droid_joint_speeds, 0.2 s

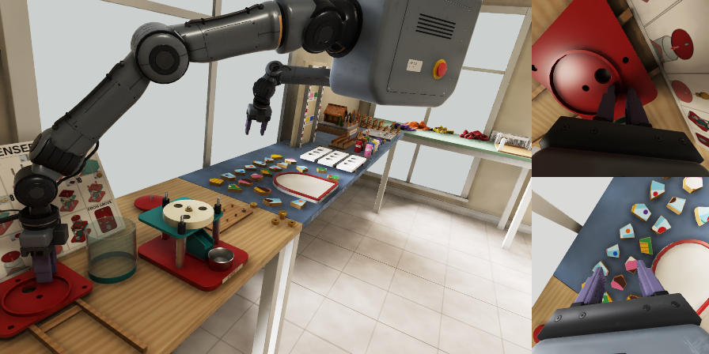R joints 65 -5 -65 46 -72 -54 -43, 626 27 222, 36 -10 -93, -25 -97 0, 57. L joints 26 77 -104 43 -14 34 -20, 131 795 37, 0 0 -100, 96 -27 0, 22. Torso joints 711. Base. Camera -614 739 550, 79 -51 -35, -50 -86 12

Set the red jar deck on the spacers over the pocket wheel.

[0.00, 0.00, 0.00, 0.00, 0.00, 0.00, 0.00, 0.39, -0.04, -0.06, 0.01, -0.09, 0.03, 0.03, 0.03, 0.77, 0.000, 0.000, 0.000, 0.00]
